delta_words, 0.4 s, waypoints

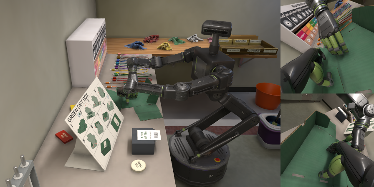R -24 788 1427, -1 100 -1, 9 -1 -100, 80, tips 15 -2 124, 21 93 125, 4 95 124, -12 94 122, -28 95 107. L -89 788 1333, -9 98 17, 39 19 -90, 30, tips 15 -15 107, 16 -78 108, 6 -44 74, -10 -40 66, -22 -39 59. Base. Camera 804, 1 49 87, 100 -2 0

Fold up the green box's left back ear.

R down 14 away 2 tipaway 1 close 2t500503500i500500500m500499501r500500500l500500500 L left 1 up 2 near 2 tipaway 0 open 1t501501500m500499500r500500500l500501500 B500500500
